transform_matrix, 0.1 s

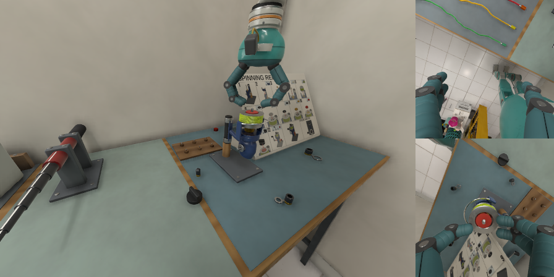R 329 -381 196, 1 0 -100, 96 28 1, 35, tips 0 -27 129, 12 26 131, -12 25 131. L 290 343 337, 1 0 -100, 10 -100 0, 126, tips 0 75 145, 12 -74 147, -12 -74 147. Base. Head -46 26. Camera 172 -66 272, 63 -65 -43, -72 -70 0
right matrix: -0.280 0.960 0.008 0.329 0.960 0.280 0.002 -0.381 -0.001 0.008 -1.000 0.196; gripper: 0.035; thumb: 0.000 -0.027 0.129; index: 0.012 0.026 0.131; middle: -0.012 0.025 0.131
left matrix: 0.995 0.096 0.009 0.290 0.096 -0.995 -0.003 0.343 0.008 0.003 -1.000 0.337; gripper: 0.126; thumb: 0.000 0.075 0.145; index: 0.012 -0.074 0.147; middle: -0.012 -0.074 0.147
base: 0.000 0.000 0.000
head: -0.800 0.449

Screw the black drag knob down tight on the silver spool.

right matrix: -0.280 0.960 0.007 0.329 0.960 0.280 0.001 -0.381 -0.001 0.007 -1.000 0.211; middle: -0.012 0.026 0.131
